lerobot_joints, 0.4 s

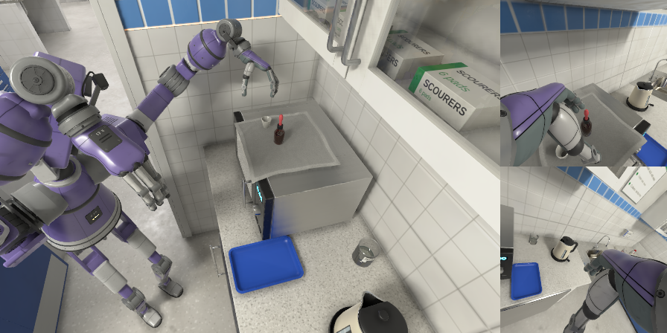R joints 160 12 -80 71 -81 106 -118, 420 18 1457, 0 0 -100, 100 0 0, 96, tips 15 -12 123, 21 106 124, 4 106 125, -13 107 122. L joints 31 106 25 66 112 -87 23, 394 543 1375, 24 -47 -85, -89 -45 0, 80, tips 15 1 125, 21 -94 126, 4 -94 125, -12 -95 122. Torso joints 480. Camera 774 -155 1857, -35 59 -73, 86 51 0
{"right_j1.pos": 160.0, "right_j2.pos": 11.6, "right_j3.pos": -80.1, "right_j4.pos": 71.4, "right_j5.pos": -81.3, "right_j6.pos": 105.9, "right_j7.pos": -117.9, "right_grip.pos": 100, "right_thumb_x.pos": 14.9, "right_thumb_y.pos": -12.0, "right_thumb_z.pos": 123.1, "right_index_x.pos": 21.1, "right_index_y.pos": 105.6, "right_index_z.pos": 124.2, "right_middle_x.pos": 3.9, "right_middle_y.pos": 106.3, "right_middle_z.pos": 125.3, "right_ring_x.pos": -12.6, "right_ring_y.pos": 106.7, "right_ring_z.pos": 121.6, "left_j1.pos": 31.1, "left_j2.pos": 105.5, "left_j3.pos": 25.5, "left_j4.pos": 66.1, "left_j5.pos": 111.9, "left_j6.pos": -86.9, "left_j7.pos": 23.3, "left_grip.pos": 83, "left_thumb_x.pos": 15.2, "left_thumb_y.pos": 0.7, "left_thumb_z.pos": 124.6, "left_index_x.pos": 21.0, "left_index_y.pos": -94.1, "left_index_z.pos": 125.7, "left_middle_x.pos": 4.1, "left_middle_y.pos": -94.1, "left_middle_z.pos": 125.4, "left_ring_x.pos": -12.5, "left_ring_y.pos": -94.8, "left_ring_z.pos": 121.6, "t1.pos": 479.8}

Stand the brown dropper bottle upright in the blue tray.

{"right_j1.pos": 160.0, "right_j2.pos": 11.7, "right_j3.pos": -80.1, "right_j4.pos": 71.4, "right_j5.pos": -81.3, "right_j6.pos": 105.9, "right_j7.pos": -117.9, "right_grip.pos": 100, "right_thumb_x.pos": 14.9, "right_thumb_y.pos": -12.0, "right_thumb_z.pos": 123.1, "right_index_x.pos": 21.1, "right_index_y.pos": 105.6, "right_index_z.pos": 124.3, "right_middle_x.pos": 3.9, "right_middle_y.pos": 106.3, "right_middle_z.pos": 125.3, "right_ring_x.pos": -12.6, "right_ring_y.pos": 106.7, "right_ring_z.pos": 121.6, "left_j1.pos": 31.4, "left_j2.pos": 93.9, "left_j3.pos": 23.6, "left_j4.pos": 62.2, "left_j5.pos": 107.7, "left_j6.pos": -77.3, "left_j7.pos": 24.3, "left_grip.pos": 83, "left_thumb_x.pos": 15.2, "left_thumb_y.pos": 0.9, "left_thumb_z.pos": 124.6, "left_index_x.pos": 21.0, "left_index_y.pos": -94.8, "left_index_z.pos": 125.3, "left_middle_x.pos": 4.1, "left_middle_y.pos": -94.0, "left_middle_z.pos": 125.4, "left_ring_x.pos": -12.5, "left_ring_y.pos": -94.7, "left_ring_z.pos": 121.6, "t1.pos": 479.8}
